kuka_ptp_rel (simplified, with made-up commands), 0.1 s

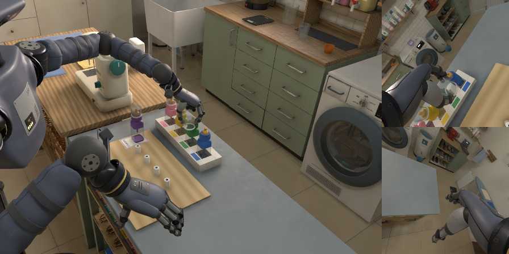R joints 41 74 -13 118 72 -90 31, 474 -385 378, 0 0 -100, 100 0 0, 96, tips 15 -12 123, 21 106 124, 4 106 125, -13 107 122, -28 104 102. L joints 78 54 -86 101 51 -64 59, 605 255 208, 0 0 -100, -100 -5 0, 39, tips 15 -19 124, 24 -73 125, 6 -73 125, -10 -42 56, -22 -41 51. Torso joints 818. Base. Camera 507 -902 987, 7 82 -57, 100 -6 4

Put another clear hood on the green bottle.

R: PTP_REL {A1 0.09, A2 -0.03, A3 -0.02, A4 0.01, A5 0.00, A6 -0.08, A7 0.01}
L: PTP_REL {A1 1.43, A2 1.47, A3 -0.34, A4 -1.66, A5 2.28, A6 0.91, A7 -2.62}
L: GRIP(23.9)
